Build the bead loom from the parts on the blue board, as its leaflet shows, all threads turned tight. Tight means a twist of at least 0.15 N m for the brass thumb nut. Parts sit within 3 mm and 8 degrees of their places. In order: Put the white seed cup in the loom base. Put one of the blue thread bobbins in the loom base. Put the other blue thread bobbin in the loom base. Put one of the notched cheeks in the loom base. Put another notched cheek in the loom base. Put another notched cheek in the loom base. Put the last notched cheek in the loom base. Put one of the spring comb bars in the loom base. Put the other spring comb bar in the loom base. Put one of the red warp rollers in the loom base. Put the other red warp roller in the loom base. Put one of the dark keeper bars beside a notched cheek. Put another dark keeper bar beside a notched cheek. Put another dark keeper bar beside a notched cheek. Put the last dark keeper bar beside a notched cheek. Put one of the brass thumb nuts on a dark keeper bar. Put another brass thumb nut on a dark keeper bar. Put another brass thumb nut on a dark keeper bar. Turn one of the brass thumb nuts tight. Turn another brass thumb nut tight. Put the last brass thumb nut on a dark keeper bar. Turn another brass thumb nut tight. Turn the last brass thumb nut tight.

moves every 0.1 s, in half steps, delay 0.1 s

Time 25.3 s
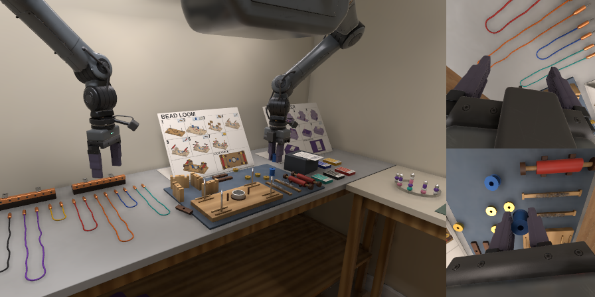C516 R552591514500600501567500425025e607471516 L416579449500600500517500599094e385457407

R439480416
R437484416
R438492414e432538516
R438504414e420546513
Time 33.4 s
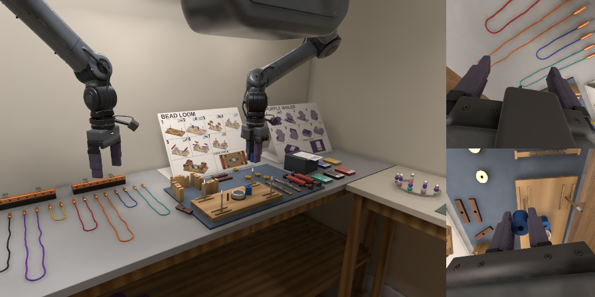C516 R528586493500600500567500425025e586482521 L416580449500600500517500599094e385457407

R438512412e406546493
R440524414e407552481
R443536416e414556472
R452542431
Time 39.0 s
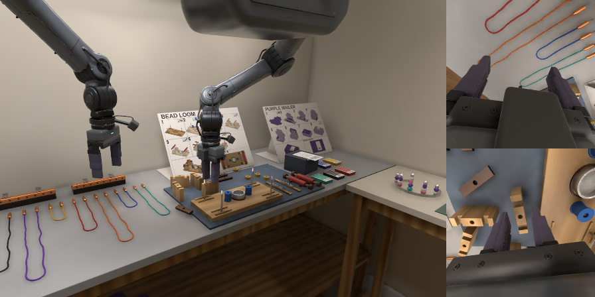C516 R492604485500600500572500430035e549497513 L416580449500600500517500599094e385457407

R502524500
R500508500500500500493
R498500500
R500498500500500500493
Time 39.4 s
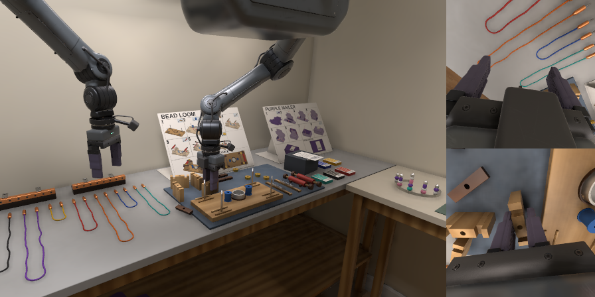C516 R492609485500600500572500430022e549499512 L416579449500600500517500599094e385457407

hold
R500502498500500500494
R500502498
hold
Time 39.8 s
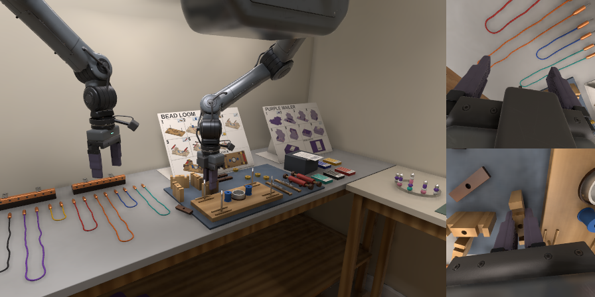C516 R492608485500600500572500430016e549498512 L416580449500600500517500599094e385457407

hold
R500474498500502500500
R500444496500504500500
R503418490500506500500
R506404476500508500500e506466523
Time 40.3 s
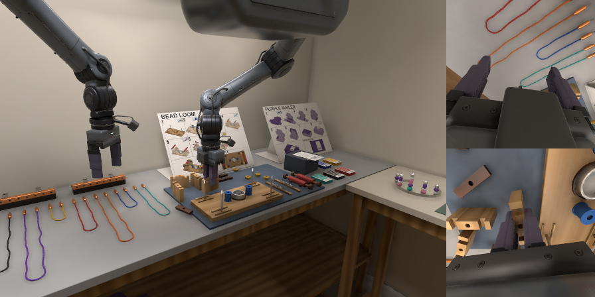C516 R492600485500600500570500429016e552495515 L416580449500600500517500599094e385457406

R512406457500510498500e492468517
R514416437500510498500e470464515
R520438417500510500500e447458513
R523456406500510500500e425458503
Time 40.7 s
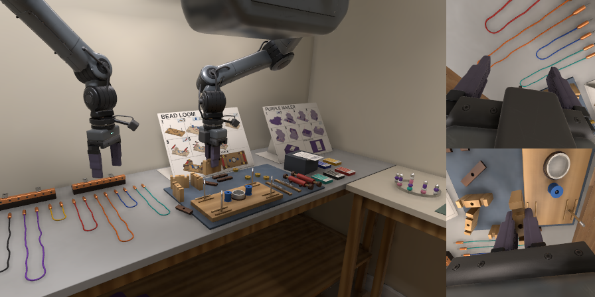C516 R494580473499600500565501424016e546487519 L416580449500600500517500599094e385457407

R525476398498510498500e413468486
R525494398498510498500e408480471
R524510414500508498500e427504463
R518520433500506500500e459526464
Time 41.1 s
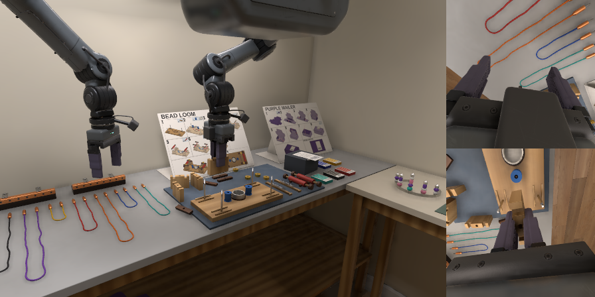C516 R500577452500600500559500419015e528483513 L416580449500600500517500599094e385457407

R509528463498504500500e488528477
R503532488
R500522500
hold
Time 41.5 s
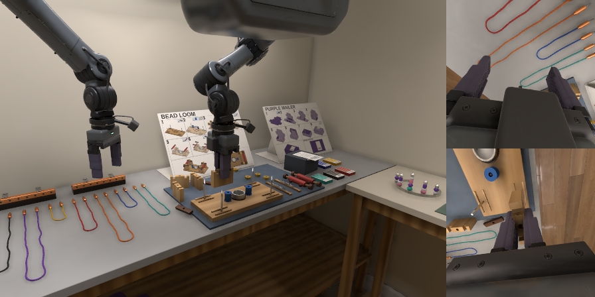C516 R502583445500600500557500418015e527488510 L416579449500600500517500599094e385457407

hold
hold
hold
R500506500
R500514500
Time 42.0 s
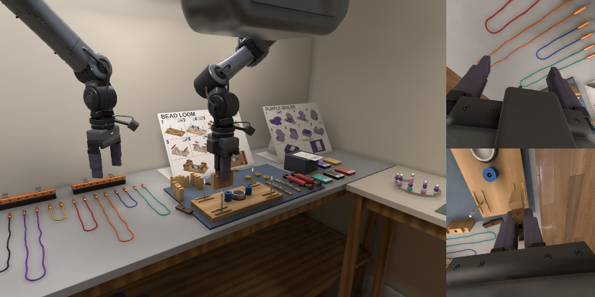C516 R502583445500600500557500418015e527488510 L416579449500600500517500599094e385457407

R500514500
R500512500
R500510500
R502508500
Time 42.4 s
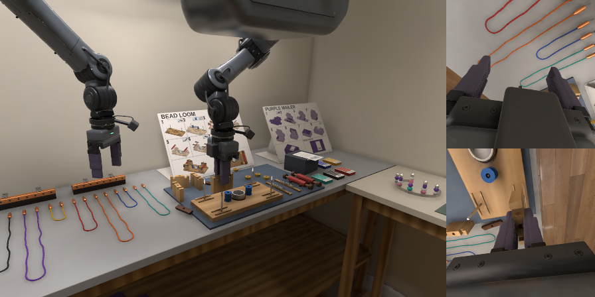C516 R502586445500600500557500418015e528490509 L416580449500600500517500599094e385457407

R500506500
R500502500
hold
hold
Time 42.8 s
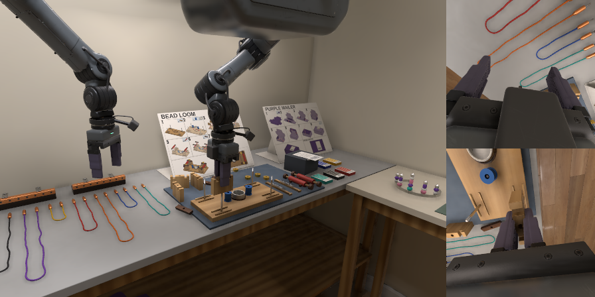C516 R502587445500600500557500418015e528490509 L416580449500600500517500599094e385457407

R500520500
R500542500
R500556500
R500560500e503524484
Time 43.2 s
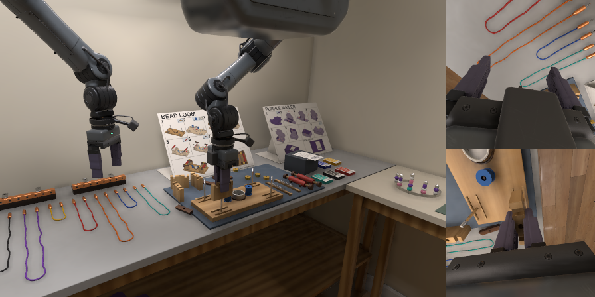C516 R502595445500600500557499418015e529494507 L416580449500600500517500599094e385457407

R500552500e501518486
R500536500500500500510
R500518500
hold
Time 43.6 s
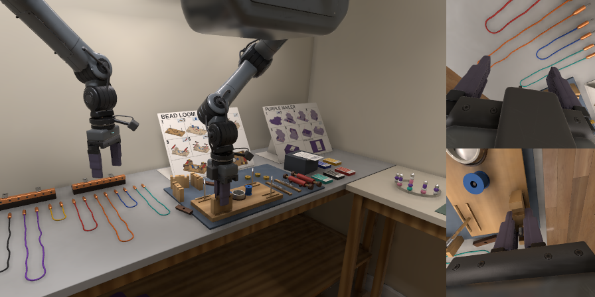C516 R502604445501600500557499418015e530497505 L416579449500600500517500599094e385457407

R500500500
hold
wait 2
R500474500
R500448500
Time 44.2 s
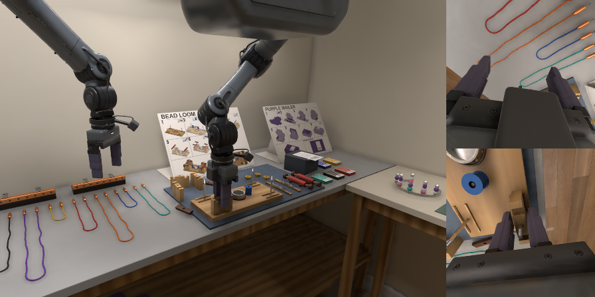C516 R502603445501600500557499418025e530496506 L416580449500600500517500599094e385457407

R498428504500504500500
R493418509500508500504e490460523
R479420528500512500500e489450527
R463432549500516500507
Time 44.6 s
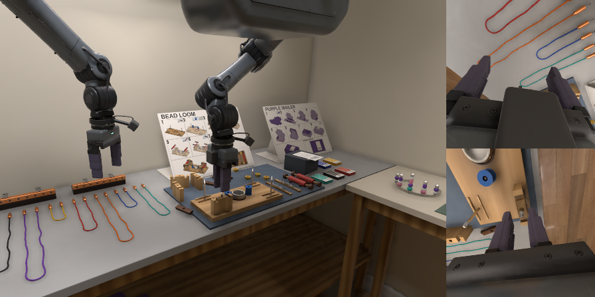C516 R501586447500600499553500415025e528488511 L416580449500600500517500599094e385457406

R452460566500516500500
R443488577500518500500
R438510581500518500500
R440524581500518500504
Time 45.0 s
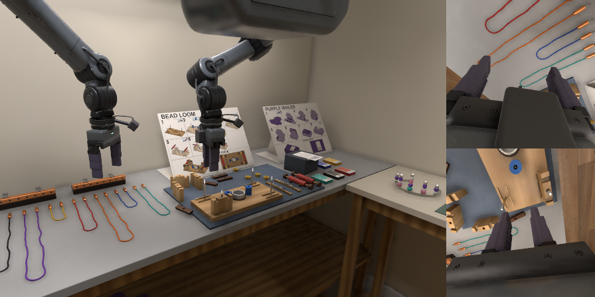C516 R489580462500600500542500409032e531481516 L416580449500600500517500599094e385457407

R443534579500518500500e494496499
R443538577502518500500
R441538577502518500500
R445540573500518500500
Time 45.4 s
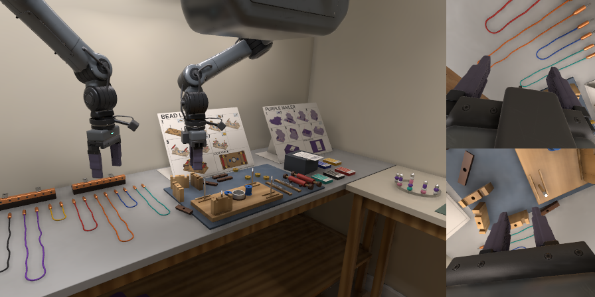C516 R476587479500600500529500404036e529482515 L416579449500600500517500599094e385457407

R447542573500516502500
R449538570500514502500
R461528555500510500500e470506477
R472518538502508500500
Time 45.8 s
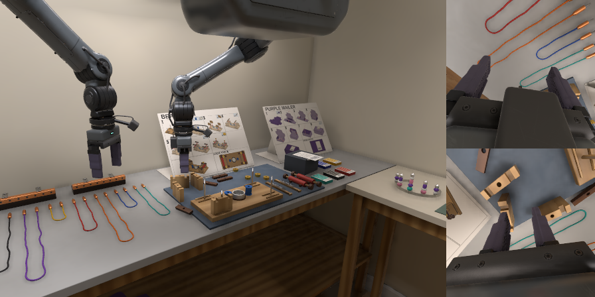C516 R465596495500600499517499401036e523485510 L416579449500600500517500599094e385457407

R486508519
R497502506
R500500502
hold
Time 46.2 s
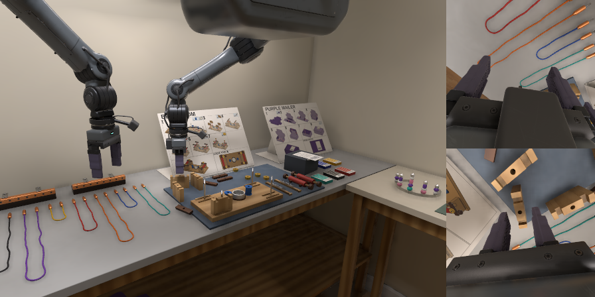C516 R462597498500600500515500401036e522485508 L416580449500600500517500599094e385457407

R500504500
R500526500
R500546500500500500493
R500550498
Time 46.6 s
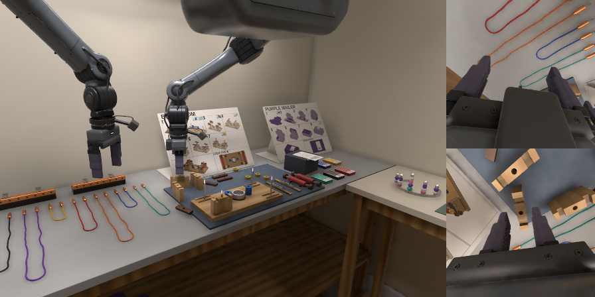C516 R462601499500600500515500401036e520488505 L416579449500600500517500599094e385457407

R498542498
R500524500
R500506500500500500493
hold
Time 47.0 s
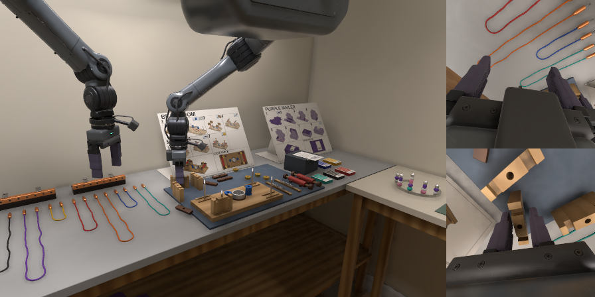C516 R462609498500600500515500401023e519492502 L416580449500600500517500599094e385457407

R500500500500500500493
R500500500
R500502500500500500494
hold
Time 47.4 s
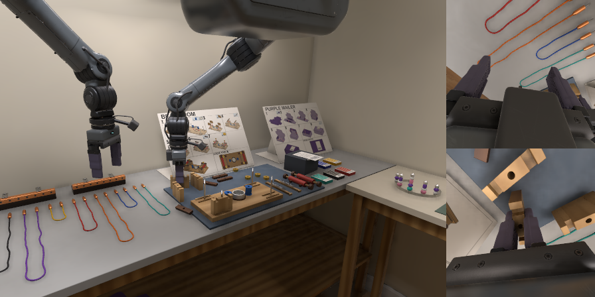C516 R462608499500600500515500401016e519491502 L416579449500600500517500599094e385457407

R500502500500500500494
hold
R500498500
R502474500500498500500
R502446500500496500500
R502418498500492500500e516448546
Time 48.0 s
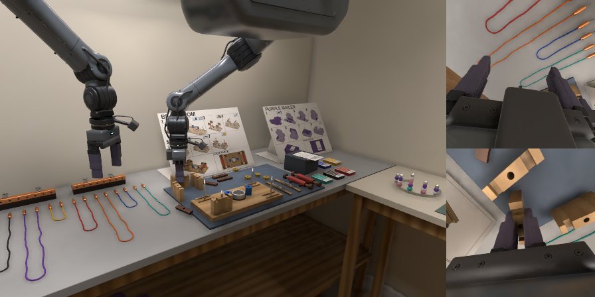C516 R462604499500600500516500401016e521488506 L416580449500600500517500599094e385457406

R503402494500486500500e516436548
R507394491500484500500e516438544
R511394485498484500500e517442538
R518398476498482498500e521442534
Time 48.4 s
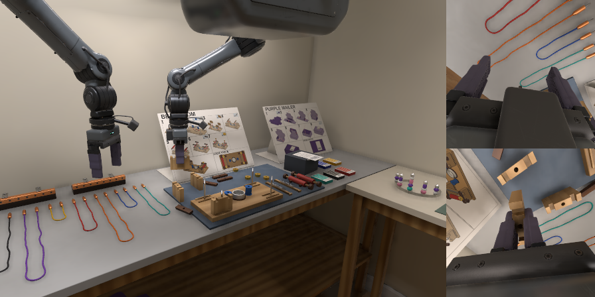C516 R463583497499600500526501403016e525474516 L416580449500600500517500599094e385457406

R527404466500482498500e518446528
R537418451500482498500e516454522
R546438438498482500500e508448517
R555476427498482500500e503470508
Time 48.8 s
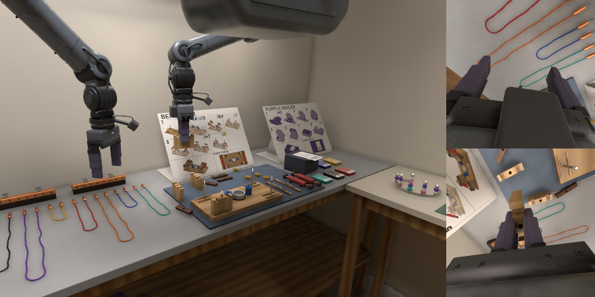C516 R470563488500600501539501408016e529463521 L416579449500600500517500599094e385457406

R561512423500482498500e498506498
R557544425500482498500e495536489
R548564436498484500500e493548483
R537572451498486500500e500558482
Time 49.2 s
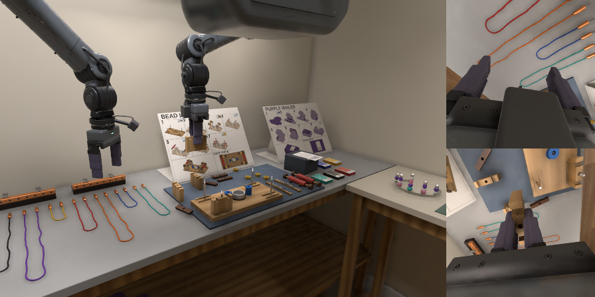C516 R483567472500600500551500414016e528468519 L416580449500600500517500599094e385457407

R525568464500490500500e506560482
R516556479500494500500
R505542492
R500522500
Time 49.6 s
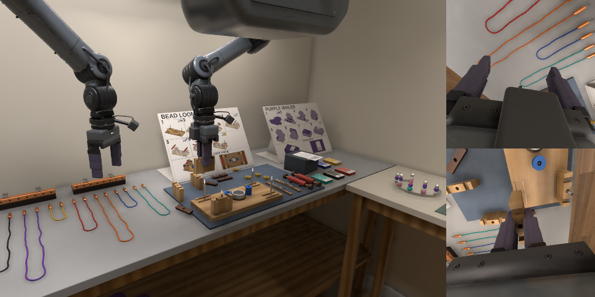C516 R488581465500600500557500418016e529478516 L416579449500600500517500599094e385457407

hold
hold
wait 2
R500500502
hold
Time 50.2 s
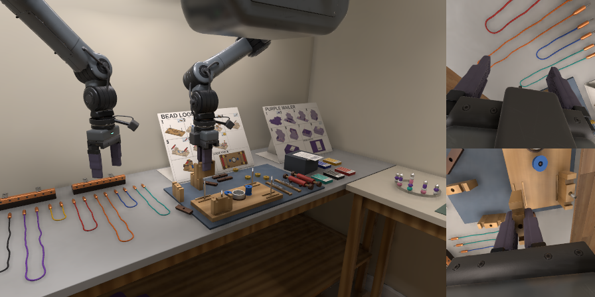C516 R488583466500600500557500418016e529479516 L416580449500600500517500599094e385457407

hold
hold
R500506500
R500514500
R500516500
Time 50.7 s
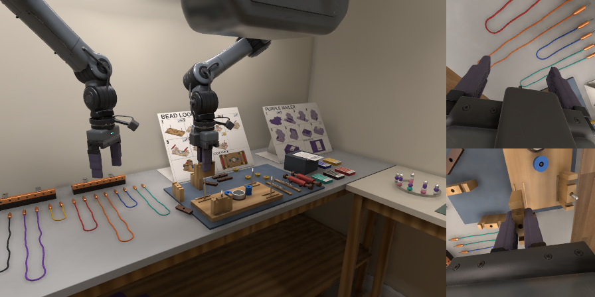C516 R488584466500600500557500418016e529480516 L416580449500600500517500599094e385457407

R500512500
R500508500
R500508500
R500506500
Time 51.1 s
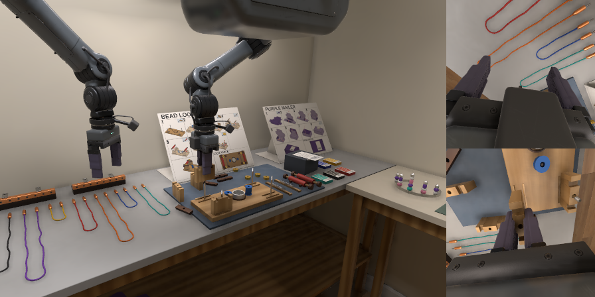C516 R488587466500600500557500418016e529481515 L416579449500600500517500599094e385457407

hold
hold
R500520500
R500542500
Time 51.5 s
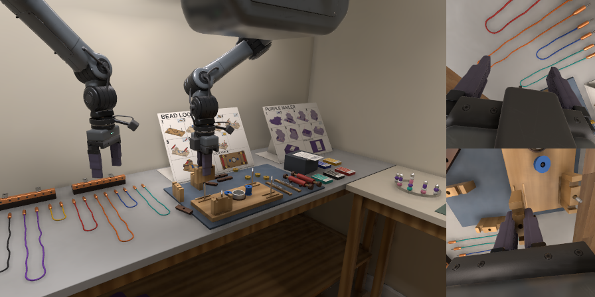C516 R488589466500600500557500418016e529482514 L416579449500600500517500599094e385457407

R500556498
R500560500
R500552500e495524484
R500538500500500500510
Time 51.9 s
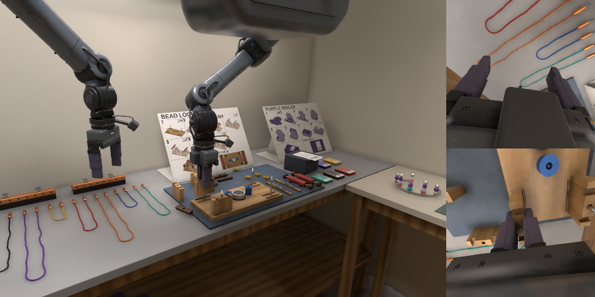C516 R488601466500600500557500418016e529489511 L416580449500600500517500599094e385457407

R500518500
hold
R500500502
hold
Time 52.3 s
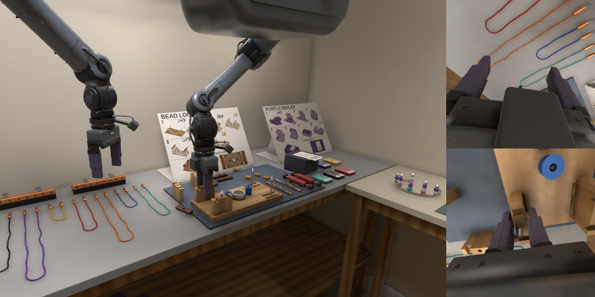C516 R488604466501600500557500418026e529490510 L416579449500600500517500599094e385457407

hold
hold
R500474500
R498446500500500500521
R489434505
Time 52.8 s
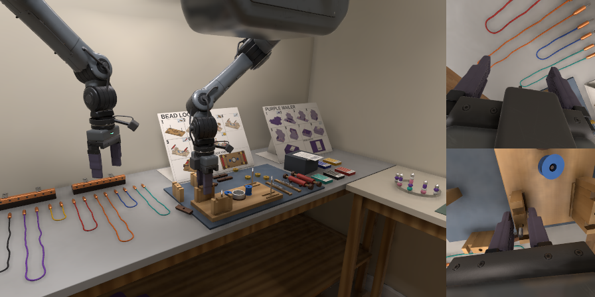C516 R487600466500600500557500418026e529487512 L416580449500600500517500599094e385457406

R477436510500504500540e491462515
R450456523500506500540e476468504
R425484533500506500540e463482489
R416516535500508500537
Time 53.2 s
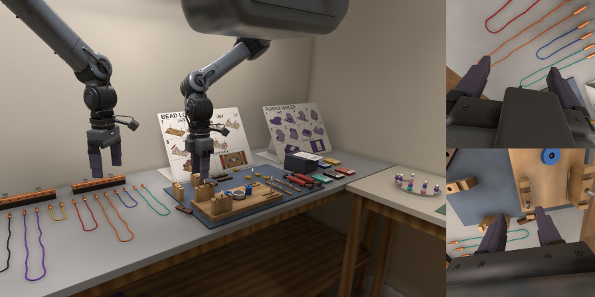C516 R479589470500600500554500416061e524481512 L416580449500600500517500599094e385457407

R423538533500508500500
R443542525
R466534515500502502500
R485520507502502502500
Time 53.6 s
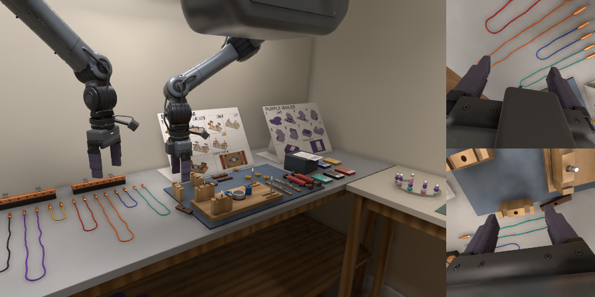C516 R465596476500600500550499414088e518485505 L416579449500600500517500599094e385457407

hold
R500500502500500500500
hold
hold
